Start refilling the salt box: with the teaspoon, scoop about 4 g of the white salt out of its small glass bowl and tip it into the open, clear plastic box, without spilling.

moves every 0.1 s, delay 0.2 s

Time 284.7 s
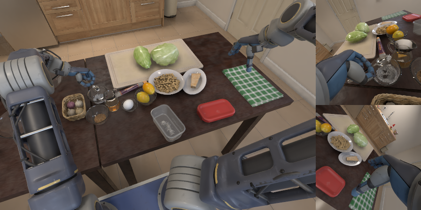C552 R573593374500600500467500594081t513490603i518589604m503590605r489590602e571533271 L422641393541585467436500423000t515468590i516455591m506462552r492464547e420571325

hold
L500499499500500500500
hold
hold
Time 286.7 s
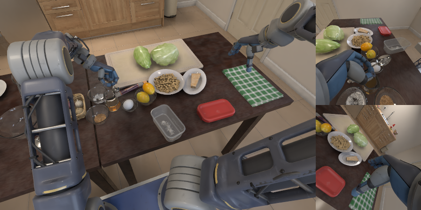C552 R573593374500600500467500594081t513490603i518589604m503590605r489590602e571533271 L456628374526572436421478442000t515468590i516455591m506462552r492464547e443552321

L541501478502502501500
L542504479503503501500
L543508482504504503500e517489490
L544510485505506504500
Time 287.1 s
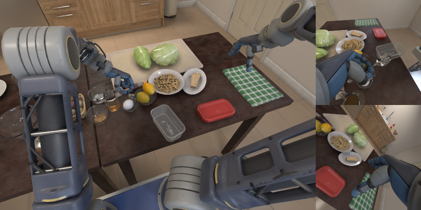C552 R573593374500600500467500594081t513490603i518589604m503590605r489590602e571533271 L474629365524574437421478443000t515468590i516455591m506462552r492464547e452544315

L544511487506507504500
L544512486506508504500
L543511486507508504500
L541511487508507504500
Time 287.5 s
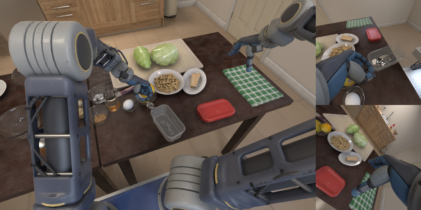C552 R573593374500600500467500594081t513490603i518589604m503590605r489590602e571533271 L493634358515579441417477449000t515468590i516455591m506462552r492464547e460541312

L532508489511505506500
L521505491514504508500
L511502493516502508500
L506501494517501508500
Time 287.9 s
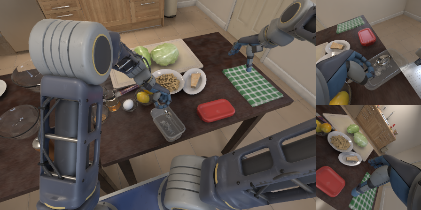C552 R573593374500600500467500594081t513490603i518589604m503590605r489590602e571533271 L508639354503587452414477454000t515468590i516455591m506462552r492464547e469538307

L503500495517501509500
L502500495517502509500
L502500495517502508500
L503501495518502508500
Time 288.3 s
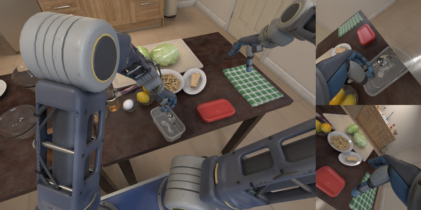C552 R573593374500600500467500594081t513490603i518589604m503590605r489590602e571533271 L510640352490596475416478451000t515468590i516455591m506462552r492464547e472533298

L503501495518502508500
L502500495517502508500
L502500496516502508500
L501500498515502507500
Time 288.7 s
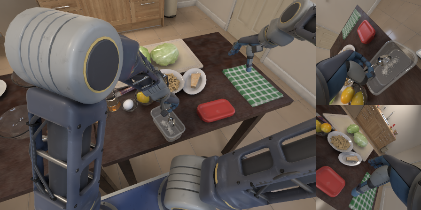C552 R573593374500600500467500594081t513490603i518589604m503590605r489590602e571533271 L511641352478598501417482448000t515468590i516455591m506462552r492464547e475529291

L500499499514502506500
L500498499514501506500
L501498499515501506500e510499493
L500498500514501506500
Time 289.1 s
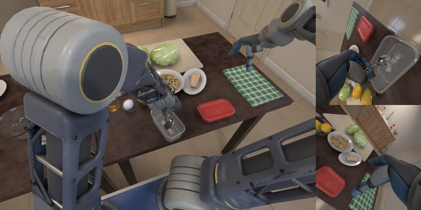C552 R573593374500600500467500594081t513490603i518589604m503590605r489590602e571533271 L511641352469592522417485446000t515468590i516455591m506462552r492464547e477528288

L500498500513501505500
L499499500512501505500
L499499500510501505500
L500499500508501504500
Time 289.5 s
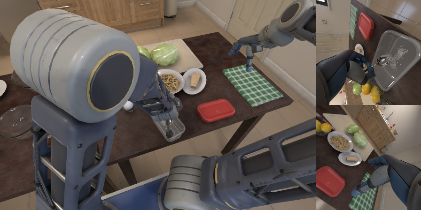C552 R573593374500600500467500594081t513490603i518589604m503590605r489590602e571533271 L511640353462583541417489445000t515468590i516455591m506462552r492464547e480528286

L500499499505500502500
hold
Lt500495498
hold
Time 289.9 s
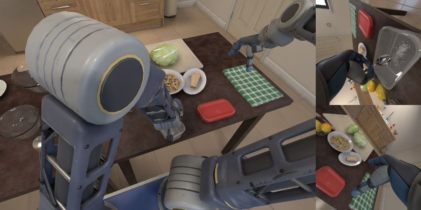C552 R573593374500600500467500594081t513490603i518589604m503590605r489590602e571533271 L511640353459577549417491445000t515468590i516455591m506462552r492464547e482529287

hold
hold
hold
hold
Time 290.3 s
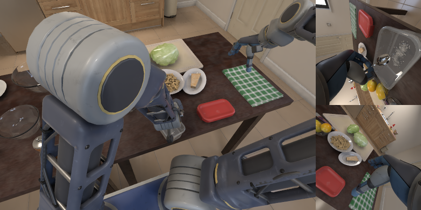C552 R573593374500600500467500594081t513490603i518589604m503590605r489590602e571533271 L511640353459577549417491445000t515468591i516455591m506462552r492464547e482529287

hold
hold
hold
hold
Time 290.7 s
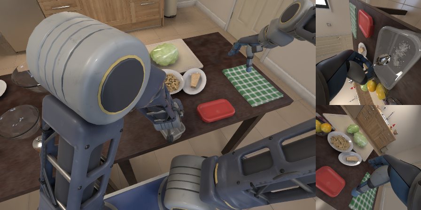C552 R573593374500600500467500594081t513490603i518589604m503590605r489590602e571533271 L511640353459577549417491445000t515468591i516455591m506462552r492464547e482529287

hold
L499493499497500498500
L498487500492500496500
L497481500488500494500
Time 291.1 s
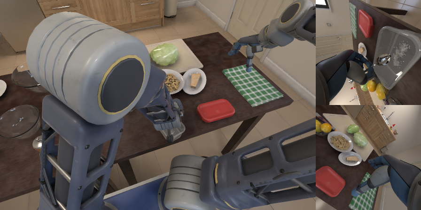C552 R573593374500600500467500594081t513490603i518589604m503590605r489590602e571533271 L511640353459577549417491445000t515468591i516455591m506462552r492464547e481528286

L495478499485500493500
L493478497483500492500
L491481495483500492500
L487485493483500492500
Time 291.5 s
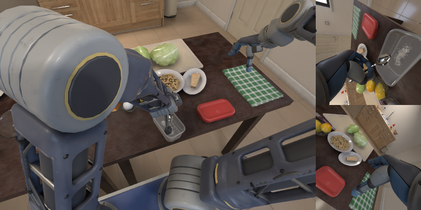C552 R573593374500600500467500594081t513490603i518589604m503590605r489590602e571533271 L509632353466588533416488447000t515468591i516455591m506462552r492464547e475524279

L483490492482500492500
L480494491482500492500
L478498489482500492500
L474506487482501493500
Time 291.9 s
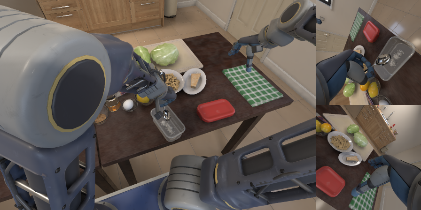C552 R573593374500600500467500594081t513490603i518589604m503590605r489590602e571533271 L503627350477597508415484450000t515468591i516455591m506462552r492464547e472523278

L470515486482502493500
L466524484483503493500
L463531482483504493500e489515536
L465535482484504493500
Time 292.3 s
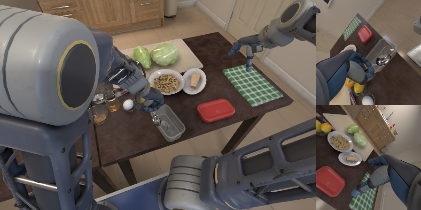C552 R573593374500600500467500594081t513490603i518589604m503590605r489590602e571533271 L492631344488598483412481457000t515468591i516455591m506462552r492464547e469526286

L471537484485504494500
L481538488488503496500
L488536491491502497500
L494528494494501498500t500495496i500504498
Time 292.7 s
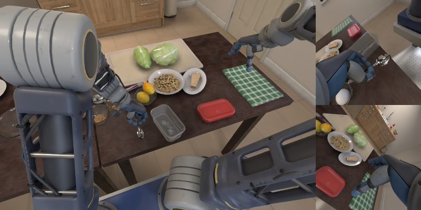C552 R573593374500600500467500594081t513490603i518589604m503590605r489590602e571533271 L479646336495592461408481466000t515468591i516455591m506462552r492464547e466535304

L497520496497501499500
L499514498
L499511499
L500506499500500500500
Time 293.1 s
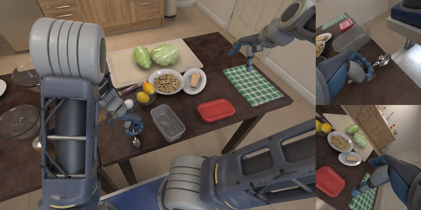C552 R573593374500600500467500594081t513490603i518589604m503590605r489590602e571533271 L476658334497589454407481469000t515468590i516455591m506462552r492464547e465542313

hold
hold
Lt500496498i500503499
Lt500499500i500501500
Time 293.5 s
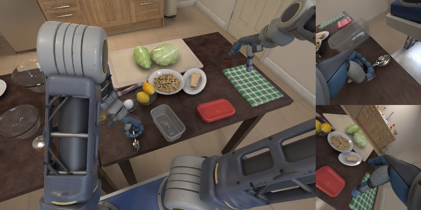C552 R573593374500600500467500594081t513490603i518589604m503590605r489590602e571533271 L476660334497589454407481470000t515468590i516455591m506462552r492464547e465544314

Lt500501500i500499500
Lt500503500i500497500
Lt500506500i499494500
Lt500509500i499489500m500501504r500501504
Li499491500m500501505r500503505
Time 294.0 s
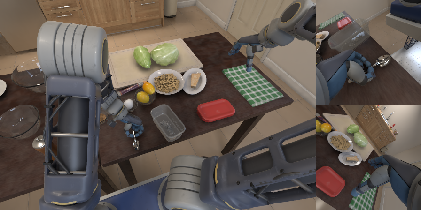C552 R573593374500600500467500594081t513490603i518589604m503590605r489590602e571533271 L476660334497589454407481470002t515471590i516452591m506462552r492464547e465544314

Li499494500m500500505r500502506
Lm500500505r500501504
Lm500500505r500500503
L500498499m500501504r500500502
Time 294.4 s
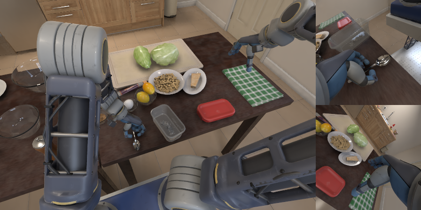C552 R573593374500600500467500594081t513490603i518589604m503590605r489590602e571533271 L476660334497589454407481470013t515478590i514443591m506463558r492466553e465544314

L500491499t499500500
L500483499r500500501
L499476499
L498470499t500503500i500497500
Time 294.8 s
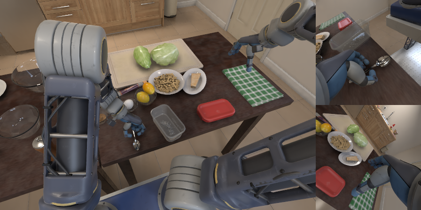C552 R573593374500600500467500594081t513490603i518589604m503590605r489590602e571533271 L476657334497589454407481469012t514478590i514443591m506464562r492466555e465541312

L495463499
L492458499t499505500i499495500
L490453499
L489451499t499505500i499495500
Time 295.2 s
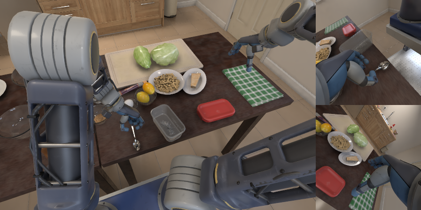C552 R573593374500600500467500594081t513490603i518589604m503590605r489590602e571533271 L474642334497589454407481469017t514481590i514440591m506464562r492466555e464533301

L489452498
L491456498t500504500i499495500
L493465498t499504500
L494475499t500503500
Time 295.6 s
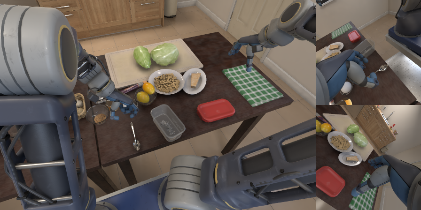C552 R573593374500600500467500594081t513490603i518589604m503590605r489590602e571533271 L470622334497589454407481469024t513486590i513435591m506464562r492466555e461526288

L497487499i500499500
hold
hold
hold
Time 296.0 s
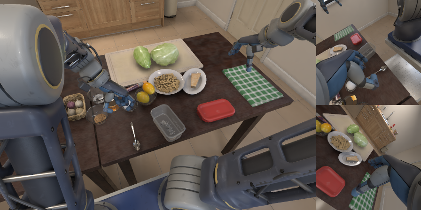C552 R573593374500600500467500594081t513490603i518589604m503590605r489590602e571533271 L468615334497589454407481469028t513489590i513432591m506464562r492466555e460524285

L500499499
hold
hold
hold
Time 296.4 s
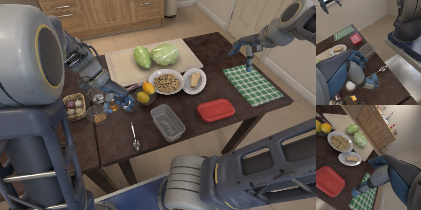C552 R573593374500600500467500594081t513490603i518589604m503590605r489590602e571533271 L468615334497589454407481470028t513489590i513432591m506464562r492466555e460524285

hold
hold
hold
hold
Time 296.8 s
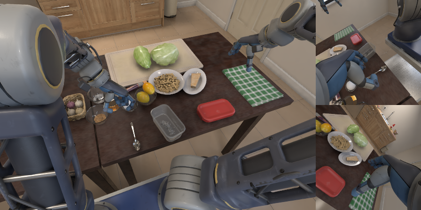C552 R573593374500600500467500594081t513490603i518589604m503590605r489590602e571533271 L468615334497589454407481470028t513489590i513432591m506464562r492466555e460524285

done
